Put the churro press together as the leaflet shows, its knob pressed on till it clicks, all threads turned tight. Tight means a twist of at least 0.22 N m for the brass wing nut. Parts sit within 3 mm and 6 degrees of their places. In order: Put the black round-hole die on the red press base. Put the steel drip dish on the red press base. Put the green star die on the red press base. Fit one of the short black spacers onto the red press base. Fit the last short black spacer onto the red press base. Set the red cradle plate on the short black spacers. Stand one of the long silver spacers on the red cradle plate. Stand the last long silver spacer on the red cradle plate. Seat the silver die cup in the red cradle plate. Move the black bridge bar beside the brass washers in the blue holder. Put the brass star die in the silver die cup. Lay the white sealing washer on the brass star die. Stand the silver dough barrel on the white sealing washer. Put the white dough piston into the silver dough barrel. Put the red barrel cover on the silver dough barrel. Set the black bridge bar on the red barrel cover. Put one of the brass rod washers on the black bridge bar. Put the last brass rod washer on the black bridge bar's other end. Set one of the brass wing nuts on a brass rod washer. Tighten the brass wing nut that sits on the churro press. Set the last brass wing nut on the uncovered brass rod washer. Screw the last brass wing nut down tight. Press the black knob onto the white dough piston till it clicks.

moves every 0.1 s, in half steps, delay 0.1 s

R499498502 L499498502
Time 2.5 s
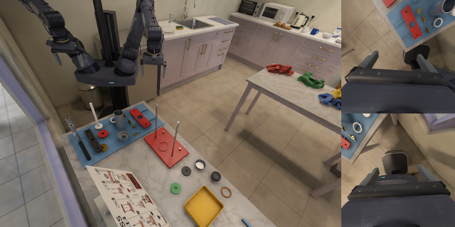C545 R373618453500600500400500498110e317545507 L491620445500600500400500498110e473545519

R499494502 L499494502
R499482502e500482500 L499480502e500482500
R498466503e500464500 L499464502e500464500
R498452503e500454500 L498450503e500454500
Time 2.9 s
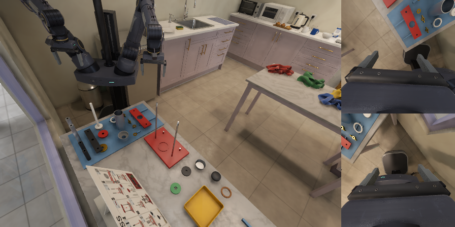C545 R373614453500600500400500498110e317542507 L491615444500600500400500498110e473542519

R499444502e500456500 L498446503e500456500
R499448502e500458500 L499448502e500458500
R499454502e500458500 L499454502e500458500
R499462502e501460498 L499462502e501460498
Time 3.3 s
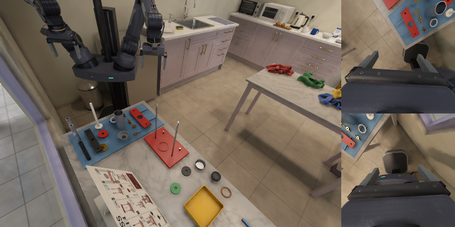C545 R373603453500600500400500498110e317532507 L491605445500600500400500498110e473532520

R499460502e501458498 L499458502e501458498
R499466502e499458497 L499464502e499458497
R498478503e499466497 L499478502e499466497
hold
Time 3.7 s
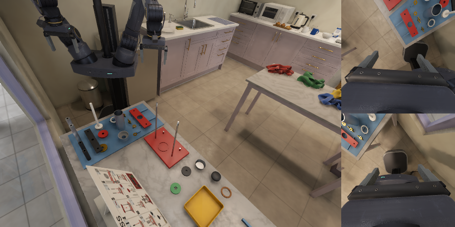C545 R373596453500600500400500498110e317524507 L491598444500600500400500498110e473524519

hold
hold
hold
hold
R499498502 B500502500
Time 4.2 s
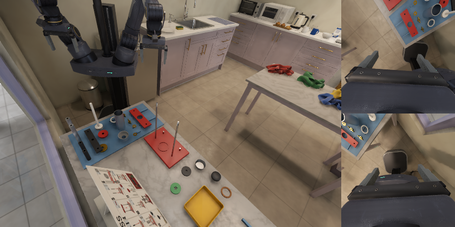C545 R373596453500600500400500498110e317524507 L491598444500600500400500498110e473524519

B500507502
B500514504
B500523506
B500531507
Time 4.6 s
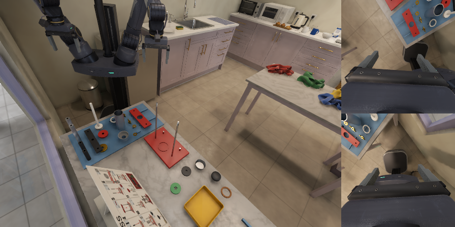C545 R379596453500600500400500497110e323524506 L497598445500600500400500497110e479524520

B500538509
B500544511
B500550512
B500555513
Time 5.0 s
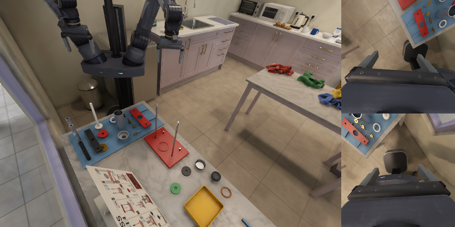C545 R400596453500600500400500494110e343524504 L519598449500600500400500494110e498524523

B499560515
B499563516
B499568517
B500570518
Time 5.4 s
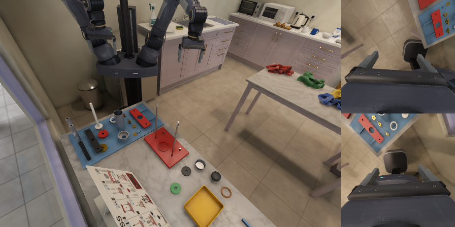C545 R432596455500600500401500489110e372524503 L550598457500600500401500489110e526524529

B499572518
B499573518
B499571518
B500571518
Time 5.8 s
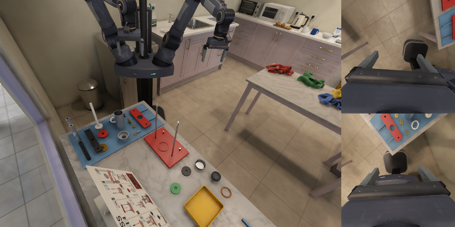C545 R468596458500600500401500484110e405524503 L586598467500600500401500484110e557524538

B500570517
B499568517
B499564516
B500559515
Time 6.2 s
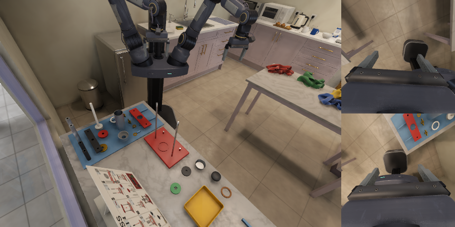C545 R502596463500600500402500479110e437524505 L619598478500600500402500479110e587524547

B500553513
B500548512
B500541510
B500535509
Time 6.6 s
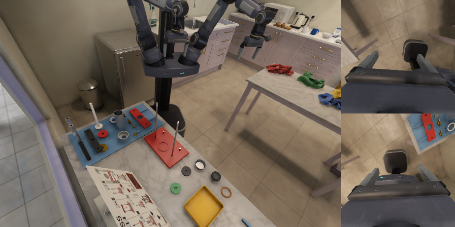C545 R526596468500600500403500475110e459524507 L643598486500600500403500475110e608524555

B500528507
B500521505
B500513503
hold
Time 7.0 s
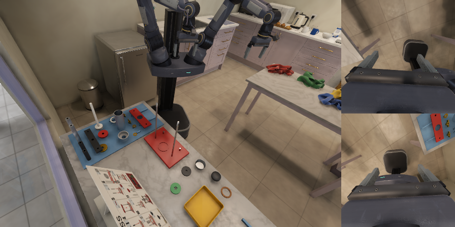C545 R537596470500600500403500474110e469524509 L653598491500600500404500474110e617524559

B503502496
B508505489
B515510480
L504502500 B522514473
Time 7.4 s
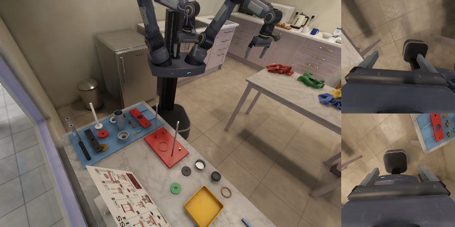C545 R536596468500600500403500477110e471524508 L653598485500600500403500477110e620524553

B528518465
B534522457
B538524451
B543527445
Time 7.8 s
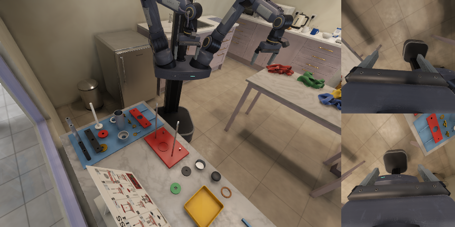C545 R536596456500600500401500489110e476524504 L655598459500600500401500489110e630524531

B548529439
B552531435
B556533430
B560535426
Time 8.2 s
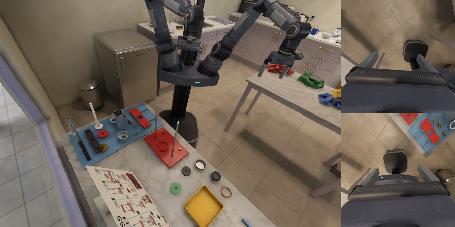C545 R533596439500600500400500508110e483524498 L650598419500600500400500508110e639524495

B562536423
B562537423
B564538420
B561536424
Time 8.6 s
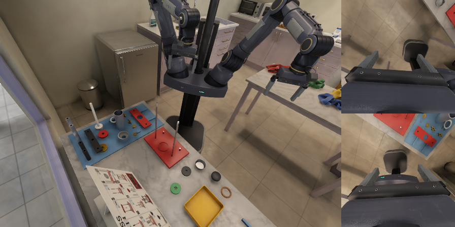C545 R526596419500600500405500531110e491524488 L635598372500600500405500531110e642524448

B560535425
B561536424
B557534428
B555533431
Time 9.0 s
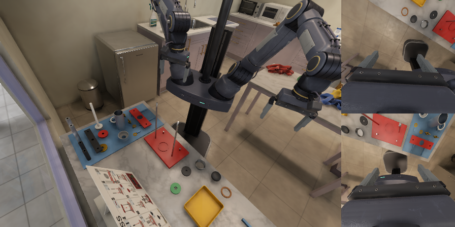C545 R514596402500600500414500552110e495524477 L610598332500600500414500551110e634524406

B551531436
L499496506 B548529440
B543526446
B536522454
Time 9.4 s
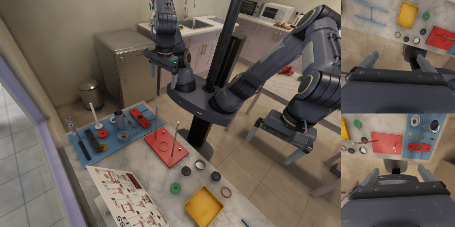C545 R502596391500600500425500566110e497524468 L583598305500600500425500566110e620524373

B531519461
B525516468
B519513476
B513509483
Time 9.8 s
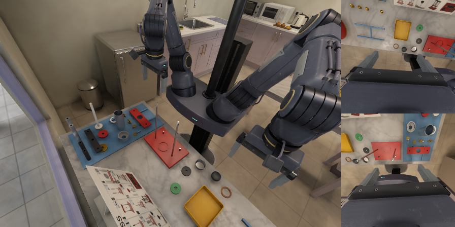C545 R494596386500600500432500573110e497524463 L567598292500600500432500573110e610524356

B506504492
hold
hold
hold
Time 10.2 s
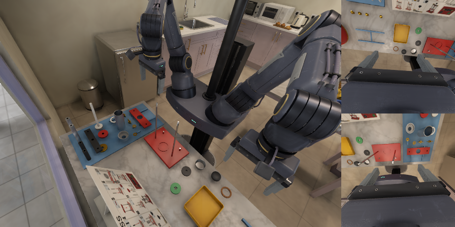C545 R493596385500600500433500574110e497524462 L564598291500600500433500574110e609524353

hold
hold
hold
hold
R492500509 L498510508500502500461
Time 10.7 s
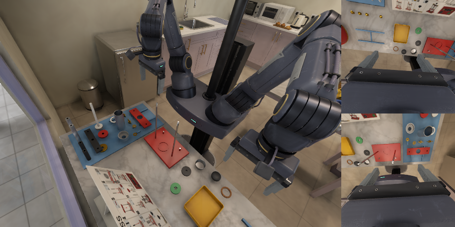C545 R493596385500600500433500574110e497524462 L564598290500600500433500574110e609524353

R480502519 L493526517499506502500
R461506533 L486550529499512502500
R446508547 L482568540496518503500
R434510557 L478584547496520503500
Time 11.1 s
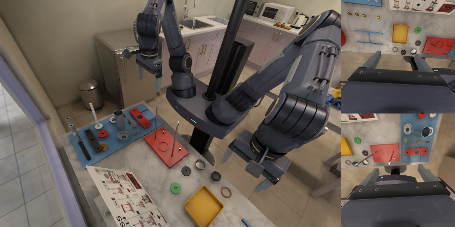C545 R487597390500600500433500574110e499523467 L562606294499600500438500578081e609524353

R426510562 L476590551498522503500
R421512563 L475594552498522503500
R422512564 L476592551498522503500
R422512564 L478592552498522503500
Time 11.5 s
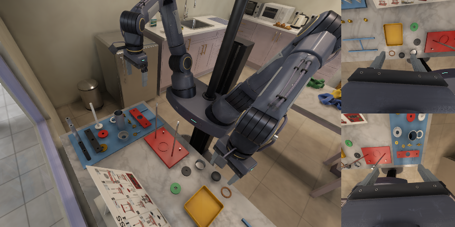C545 R471600403501600500433500574110e502523473 L557626305497600498451500587071e605524350

R423512562 L478592552497522505500
R428510558 L476594551499522506500
R438508552 L476594551500522504500
R458506538 L476592551498522503500
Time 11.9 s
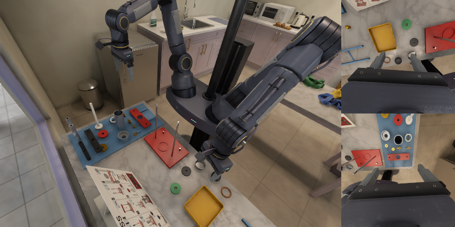C545 R455602415501600500433501574110e502523475 L552647315493600498466500594071e596528342

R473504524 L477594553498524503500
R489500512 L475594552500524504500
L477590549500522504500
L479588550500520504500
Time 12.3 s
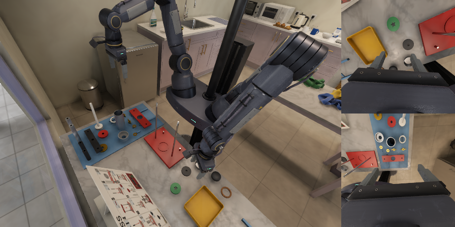C545 R450603420500600500433500574110e501524475 L546667326491600499483500599071e576537334

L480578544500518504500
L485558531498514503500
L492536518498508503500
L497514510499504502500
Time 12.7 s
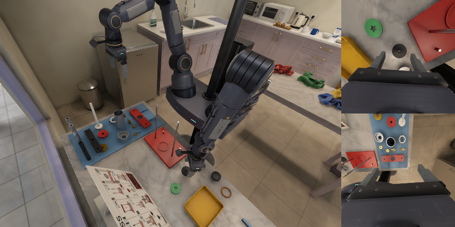C545 R449603420500600500433500574110e501524475 L542682334488599499495500600071e555547336

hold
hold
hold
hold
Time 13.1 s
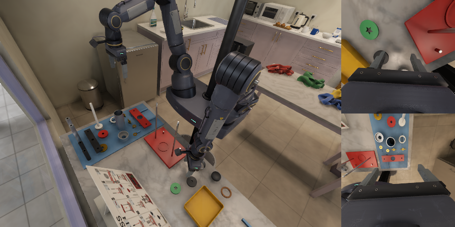C545 R450603420500600500433500574110e501524475 L542683335488599499496500600071e554547336

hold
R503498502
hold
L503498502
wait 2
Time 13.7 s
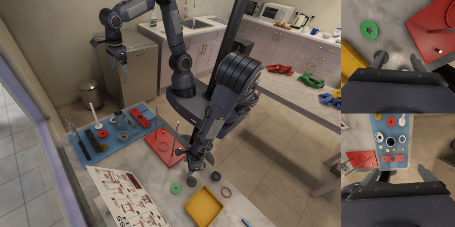C545 R450603420500600500433500574110e502524475 L542683335488599499496500600071e554547336

L505494491500504500500
L510488478500510500500
L516482463502520501500
L525480452502530501500
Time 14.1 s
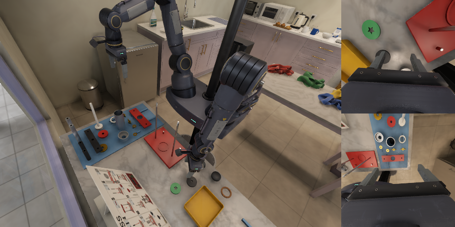C545 R450603420500600500433500574110e502524475 L543682332488599500502500600071e564546330

L526490450500534500500
L520502456500534500500
L512516475500526500500
L508522491499516502500
